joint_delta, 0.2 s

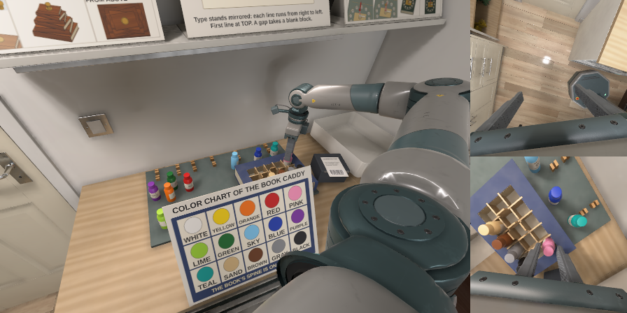R joints 77 91 -94 94 -91 73 -17, 419 -685 114, 0 0 -100, 34 -94 0, 40. L joints -3 108 5 112 108 -85 23, 436 545 333, 0 0 -100, 0 -100 0, 128. Torso joints 822. Base. Head -45 42. Camera 112 -60 694, 52 -53 -67, -71 -71 0

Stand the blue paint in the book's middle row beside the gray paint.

R500501501500500501500500 B500500500 E500500
